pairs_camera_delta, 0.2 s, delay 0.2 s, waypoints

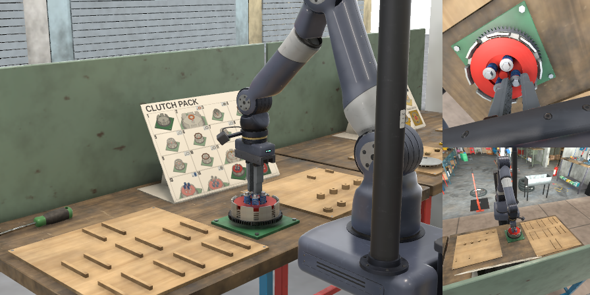R 85 102 1604, 2 97 23, -55 -18 81, 16. Base. Camera 1422, -2 -97 -23

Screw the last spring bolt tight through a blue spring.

position x=+0 y=-14 z=-4 rotation rx=+0.0 ry=+0.4 rz=+0.1 grip=-1 | base forward=+0 left=+0 turn_left=+0.0
